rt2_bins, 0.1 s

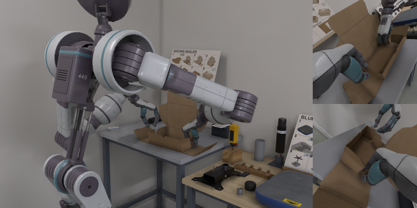R 671 12 23, 19 0 -98, -7 100 -1, 0, tips 19 44 153, 27 60 153, 6 63 153. L 590 271 110, 7 -12 -99, -87 49 -12, 20, tips 22 -39 153, 30 -79 154, 6 -80 154. Base. Camera -731 -1122 637, 69 70 -21, 71 -70 0

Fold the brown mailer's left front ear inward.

0 128 128 128 128 128 129 255 128 128 128 128 128 128 128 128 128 133 141 127 121 121 106 199 128 128 128 128 128 128 128 128 128 128 128 128
